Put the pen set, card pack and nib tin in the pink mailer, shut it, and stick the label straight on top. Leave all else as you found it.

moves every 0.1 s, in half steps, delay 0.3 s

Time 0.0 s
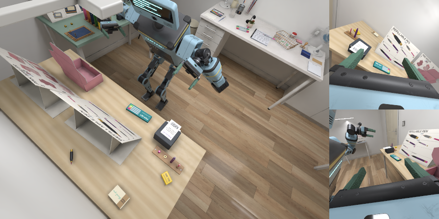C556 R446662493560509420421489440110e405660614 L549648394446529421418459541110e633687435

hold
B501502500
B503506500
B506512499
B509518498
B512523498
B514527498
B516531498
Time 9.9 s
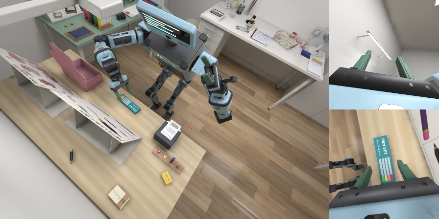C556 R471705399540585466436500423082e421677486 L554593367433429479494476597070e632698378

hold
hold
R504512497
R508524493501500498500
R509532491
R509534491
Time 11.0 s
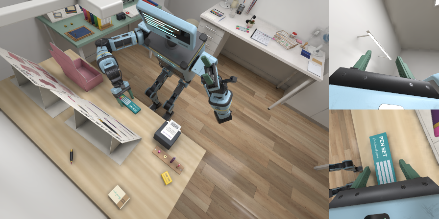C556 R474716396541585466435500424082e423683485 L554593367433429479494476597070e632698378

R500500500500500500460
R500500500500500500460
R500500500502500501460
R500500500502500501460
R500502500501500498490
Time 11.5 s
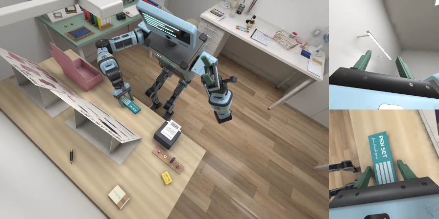C556 R474716396540585465435500424058e423683485 L554593367433429479494476597070e632698378

R500502500501500498490
R500500500500500500490
hold
hold
hold
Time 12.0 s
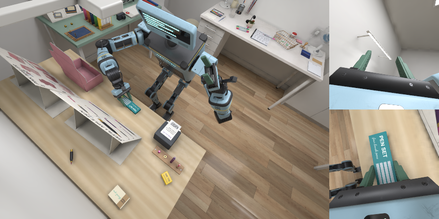C556 R474716396541585466435500424050e423683485 L554593367433429479494476597070e632698378

hold
R500482500 L485494494499504502500
R500460500 L467486493494510506500
R496432503500502500500 L451476505487520511500
R489414508499504502500e492450502 L442472523477528513500
R470418525496502503500 L436484554463534505500
R451436544496502503500 L436504579454538497500e524418486
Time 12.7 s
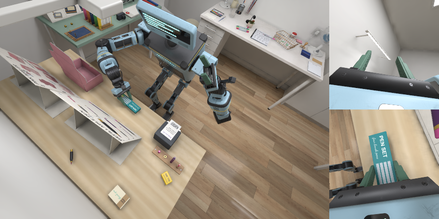C556 R474710396541585466435500424050e423679484 L550591366434426485500479598070e625697374

R435454556498500504500 L437532586451538485500e519418490
R426464560500496504500 L431562583450534470500e517424494
R421474561501496503500 L431588572452528458500e515424497
R417480564503496504500 L434604557456522451500e512428500
R413486562503494504500 L439614537460516444500e504434500
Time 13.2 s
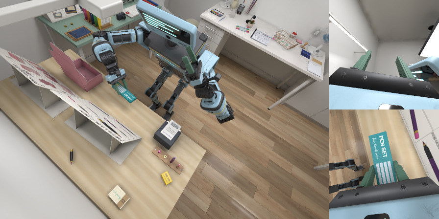C556 R460692408537585463434496425050e417671497 L530594385434436538536518592070e626678370

R408488559503494504500 L444624519464508437500e497436501
R408494554504496502500 L453628499468500434500e499448502
R408496554505496503500e495498525 L462630481470492433500e494452503
R405498553e497494539 L472630464473486433500e494452503
R404502550504498502500 L481626451476480432500e491452504
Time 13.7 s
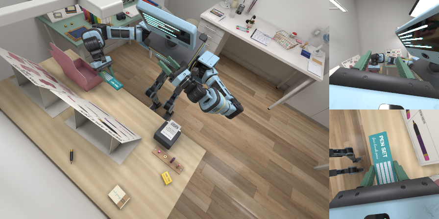C556 R439688423537587466437496422050e413669513 L515621394422487561557523579070e627661370

R403502547505498503500 L494614440478472433500
R401506546505498503500 L505606429478468436500
R404508541504498502500 L514586430482468446500
R409508537504500502500 L517564441485470457500e488484500
R427506528504500502500 L515542456490476469500
